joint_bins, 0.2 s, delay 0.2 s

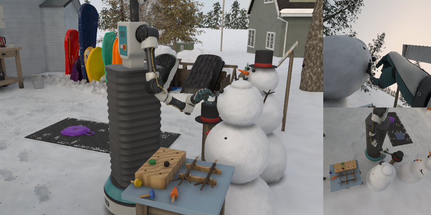R joints -10 18 69 -93 -99 120, 264 -520 968, -5 -98 -22, -3 -22 98, 20, tips 15 23 124, 15 72 125, 6 43 74, -10 40 66, -21 39 60. Torso joints 460. Base. Camera -891 -1947 1451, 47 84 -28, 87 -49 0

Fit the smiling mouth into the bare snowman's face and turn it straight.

130 130 127 132 129 130 53 128 128 128 128 128 128 128 128 128 128 128 128 128 128 128 128 128 128 128
